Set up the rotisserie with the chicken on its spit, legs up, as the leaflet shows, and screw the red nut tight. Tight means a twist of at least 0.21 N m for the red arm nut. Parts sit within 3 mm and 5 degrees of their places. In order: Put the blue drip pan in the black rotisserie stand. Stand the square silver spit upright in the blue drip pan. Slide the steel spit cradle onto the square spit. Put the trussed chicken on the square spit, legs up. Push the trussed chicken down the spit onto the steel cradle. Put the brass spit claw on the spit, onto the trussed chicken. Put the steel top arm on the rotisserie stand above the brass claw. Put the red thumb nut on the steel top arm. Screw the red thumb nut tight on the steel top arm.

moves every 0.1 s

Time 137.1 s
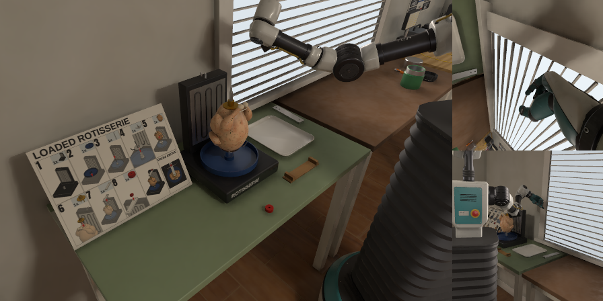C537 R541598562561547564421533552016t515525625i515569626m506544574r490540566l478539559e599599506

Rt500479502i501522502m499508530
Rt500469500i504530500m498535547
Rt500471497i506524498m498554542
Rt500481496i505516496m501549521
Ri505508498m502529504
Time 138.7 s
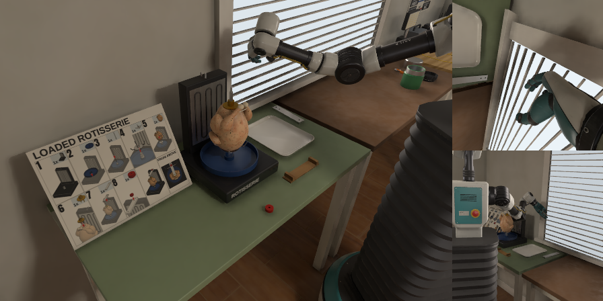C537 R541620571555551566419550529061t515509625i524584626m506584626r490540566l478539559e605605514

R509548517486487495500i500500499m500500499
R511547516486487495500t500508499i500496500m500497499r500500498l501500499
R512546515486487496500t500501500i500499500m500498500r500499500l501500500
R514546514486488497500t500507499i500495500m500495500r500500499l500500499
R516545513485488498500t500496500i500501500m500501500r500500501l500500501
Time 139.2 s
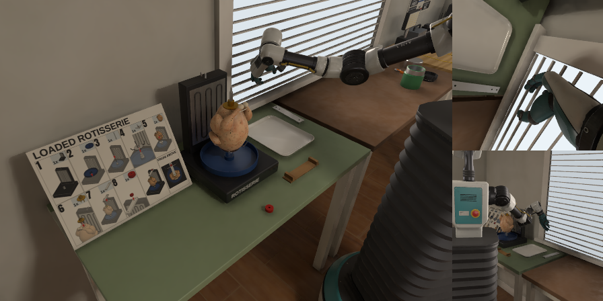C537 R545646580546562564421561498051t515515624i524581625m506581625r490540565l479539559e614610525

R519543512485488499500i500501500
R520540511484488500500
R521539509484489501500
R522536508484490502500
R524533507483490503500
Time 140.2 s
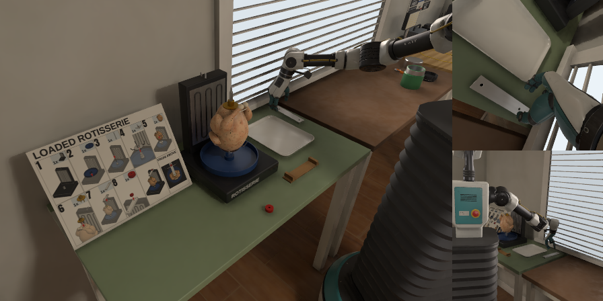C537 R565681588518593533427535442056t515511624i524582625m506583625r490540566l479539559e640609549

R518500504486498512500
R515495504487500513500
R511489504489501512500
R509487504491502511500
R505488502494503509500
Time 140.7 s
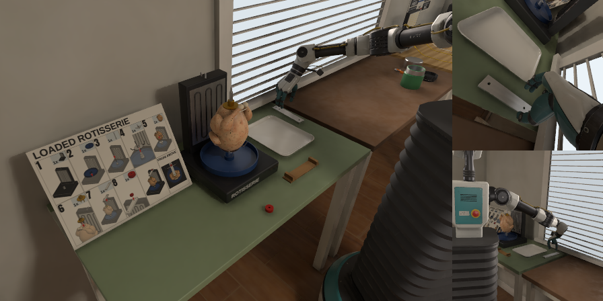C537 R571680590498599513423507437056t515511624i524582625m506583625r490540566l479539559e649598560

R503490501496503507500
R501493499
hold
hold
hold
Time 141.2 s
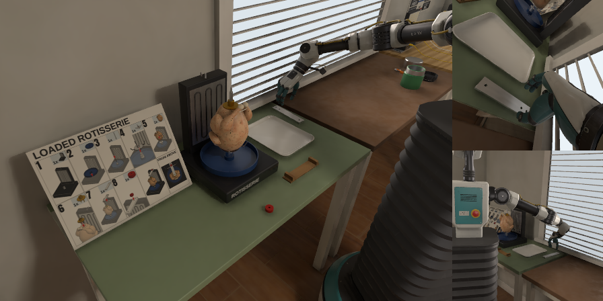C537 R571678591492599510421500439056t515511624i524582625m506583625r490540566l479539559e651594562

hold
hold
R502498497
hold
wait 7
R504505495
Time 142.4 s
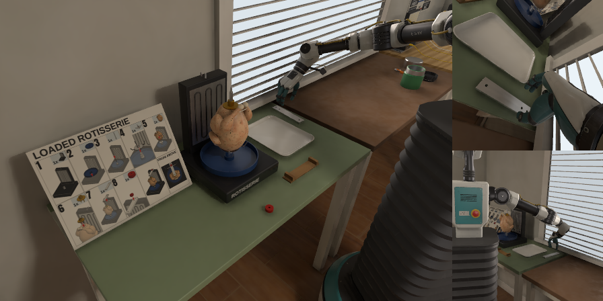C537 R571678590492599510421500439056t515511624i524582625m506583625r490540566l479539559e652594562

R506513491
R508519489
R507519491
R505518494500499500500
R502516496
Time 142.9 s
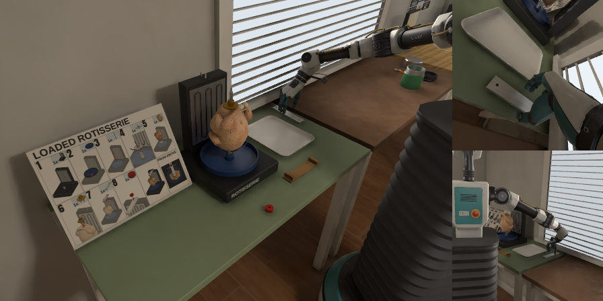C537 R574688587492599510421500438056t515511624i524582625m506583625r490540566l479539559e652600559

R501514497
R501512497
R501507497
hold
hold
Rt500506500i500495500m500495500
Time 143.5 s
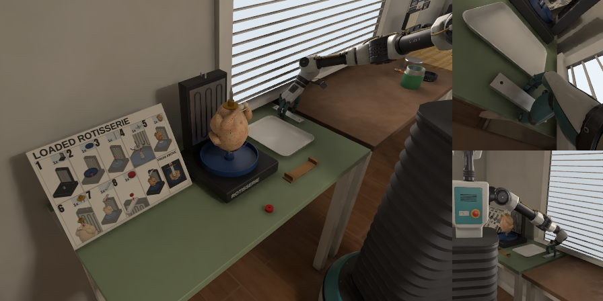C537 R574693587492599510422500438056t515511624i524582625m506583625r490540566l479539559e649606555

hold
Ri500495500
Rt500504500i500495500m500496500
Rt500504500i500495500m500496500
Ri500495500m500496500
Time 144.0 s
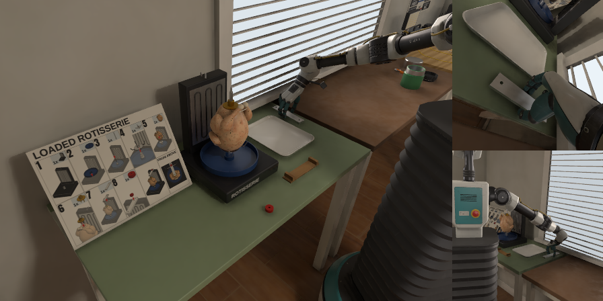C537 R574693587492599509422500438042t515518624i524575625m506576625r490540566l479539559e649606555

Rt500504500i500495500m500496500
Rt500504500i500495500m500496500
Rt500504500i500495500m500496500
Rt500504500i500499500m500496500
Rt500501500i500499500m500501500
Rt501511498i499494499m500496499r500500499l500500499
Rt502521494i499489497m500491497r500500497l500500497
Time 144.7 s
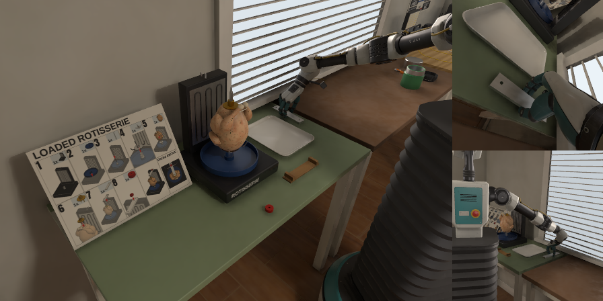C537 R574693587492599510422500438033t515523625i524571626m506571625r490540566l479539559e649606555

Rt502528491i498485496m499487496
Rr500500497
Rt502528491i498484496m499486495r500500497l501501498
Rl501501498
Rr500500497l501501498
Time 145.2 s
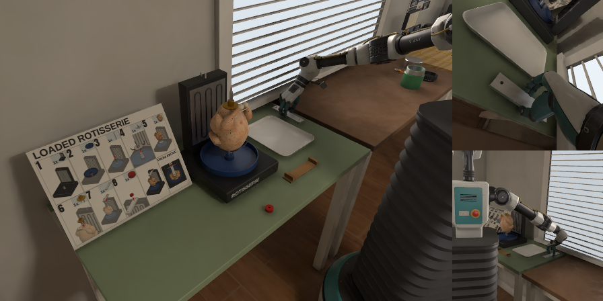C537 R574693587492599509422500438030t515524624i523570625m506570625r490540561l479540555e649606555

R500497499r500500497l500500498
hold
Rr500501497l500500498
hold
hold
R501485499r499501499l500501499
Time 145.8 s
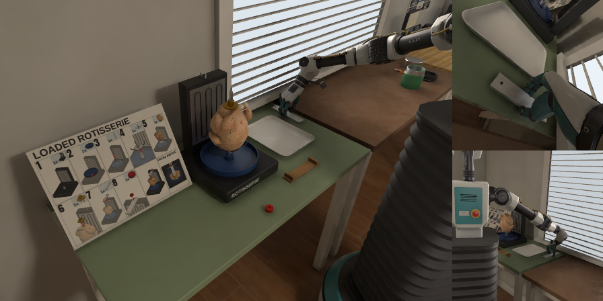C537 R573693587492599509422500438030t515524624i523569625m506569625r490541557l479541552e649606555

R501473498
R500463498499500499500
R500461495497500498500r500502499
R496456490493499494500
R494453486489498490500
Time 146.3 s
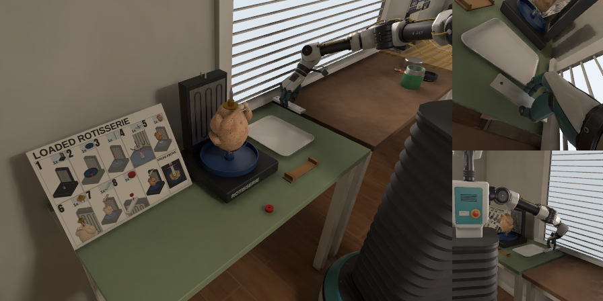C537 R573677586496600505422500438030t515524624i523569626m506569625r490543556l478542551e653592563

R490450493488501489500
R489451503490504491500
R492460506493505494500
R495471505495504496500
R499484502
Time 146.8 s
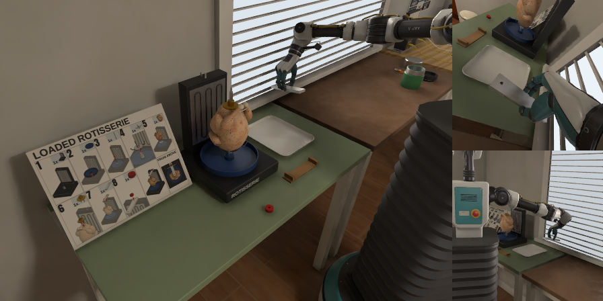C537 R568657586509599490419502441030t515524624i523569626m506569625r490543556l478542551e644589562

hold
hold
hold
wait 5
R503496497 B503502502
B510506510
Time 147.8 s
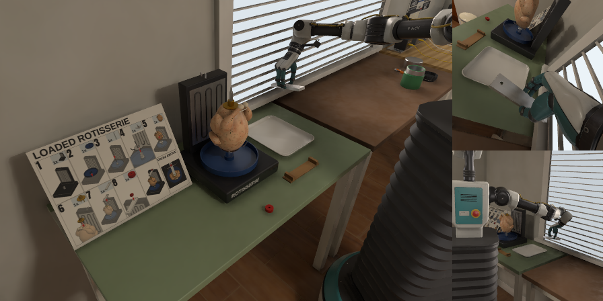C537 R568656586510599489419501441030t515524624i523569626m506569625r490543556l478542551e643589561

B521513520
R498498494 B532520530
R496498493 B540525537
B543527540
B542527540
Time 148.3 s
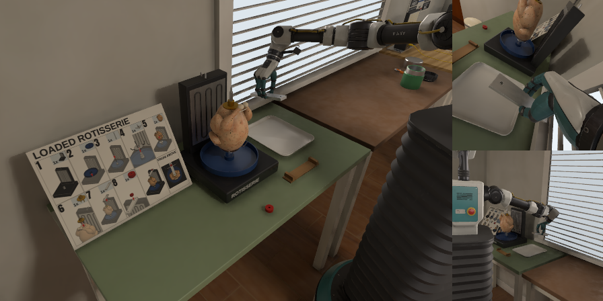C537 R540656558511599490426502433030t515524624i523569626m506569625r490543556l478542551e618589543

R506496501 B538525536
B530519529
B520513520
B510506509
hold
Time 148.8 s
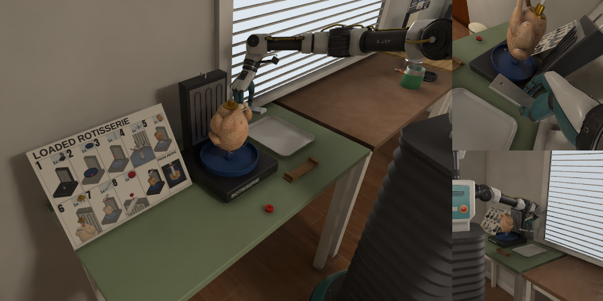C537 R519655533512599491432502427030t515524624i523569626m506569625r490543556l478542551e599588525

hold
hold
hold
hold
R501497496
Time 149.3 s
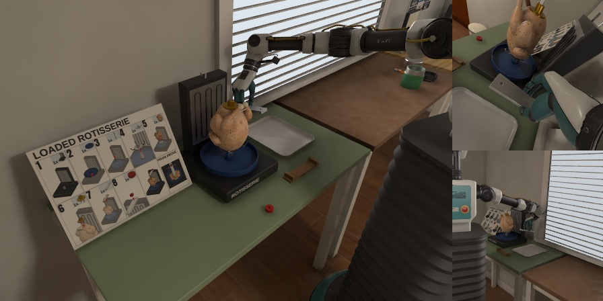C537 R520656535512599491432501427030t515524624i523569626m506569625r490543556l478542551e599588525

hold
hold
hold
hold
R506492492502497498500
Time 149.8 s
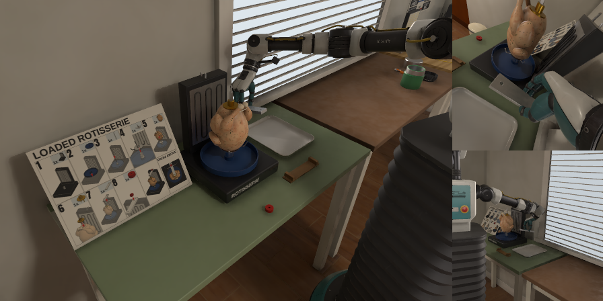C537 R520656535512599491432502427030t515524624i523569626m506569625r490543556l478542551e599589525

R509486486503494495500
R513480479505491492500
R516477474506490491500
R519474468508489489500
R519471464509488489500
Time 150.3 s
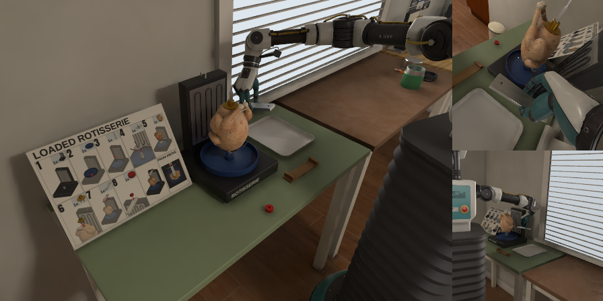C537 R526648525525597503444517419030t515524624i523569626m506569625r490543556l478542551e601579529

R515465462509490490500
R510459462509492492500
R502454465508496497500
R495452468506500502500
R489452472503504506500
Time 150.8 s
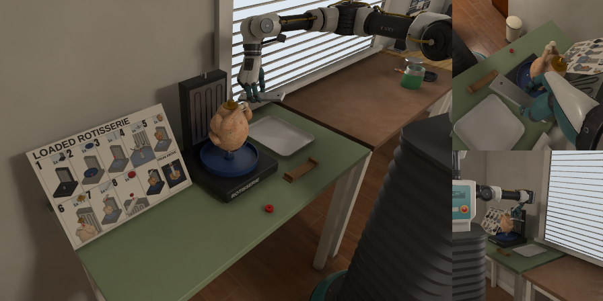C537 R529628508533592520456534417030t515524624i523569626m506569625r490543556l478542551e600570530

R484453474500505509500
R478455476497507511500
R474457478495508513500
R469461482494508514500
R466465486494508515500
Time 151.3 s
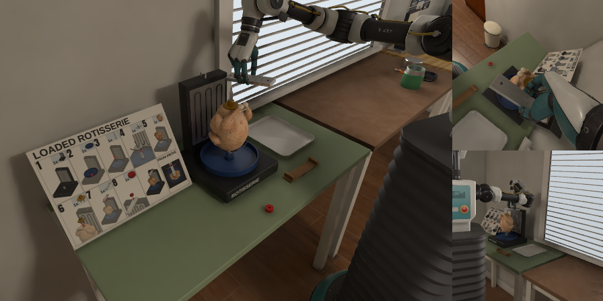C537 R516606497516598513441520422030t515524624i523569626m506569625r490543556l478542551e596578526

R460472490494509516500
R456480495496509516500
R455493499498508513500
R458503501501507509500
R468509501503505506500
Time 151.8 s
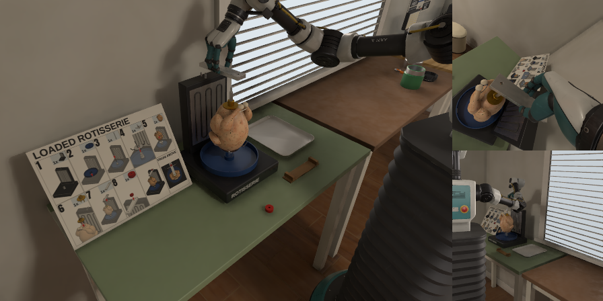C537 R494600494494600506428500431030t515524624i523569626m506569625r490543556l478542551e581590509

R480510500504503503500
R492506501
hold
hold
hold
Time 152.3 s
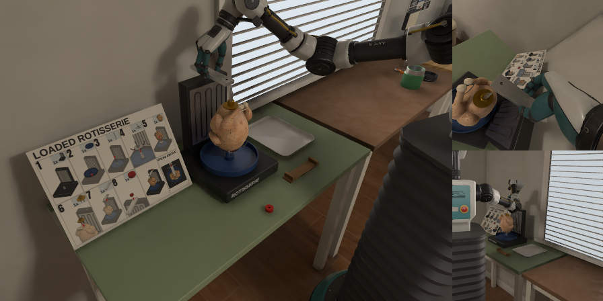C537 R488603495492599509426500433030t515524624i523569626m506569625r490543556l478542551e577592503

hold
hold
hold
R501498500
R501498500
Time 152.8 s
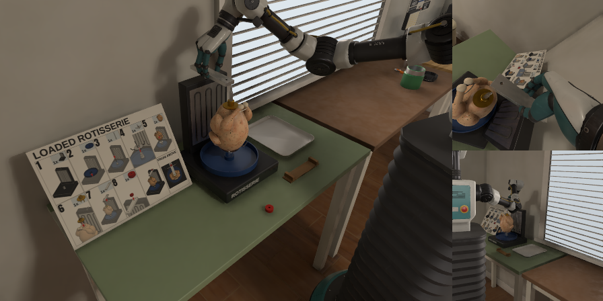C537 R488603495492599509426500433030t515524624i523569626m506569625r490543556l478542551e577592503

hold
hold
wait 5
R508497502502499501500
R514496505504499501500
R515498506504499501500
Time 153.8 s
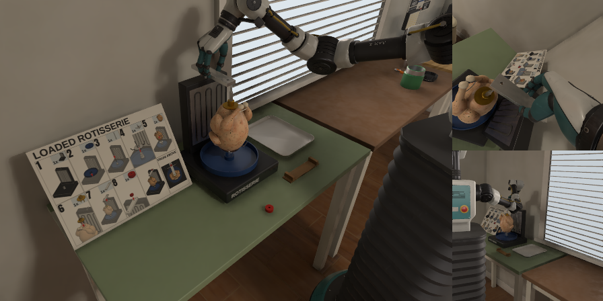C537 R489603496491599512426501432030t515524624i523569626m506569625r490543556l478542551e580592506

R510501504503499500500
R505502501
hold
hold
hold
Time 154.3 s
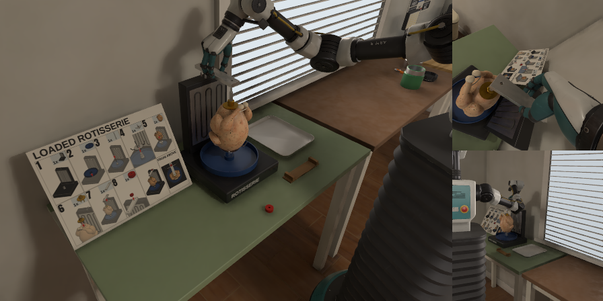C537 R492604497491599514427503432030t515524624i523569626m506569625r490543556l478542551e582592509

R502497499
hold
hold
R502497500
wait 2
R503497499
hold
R502497499
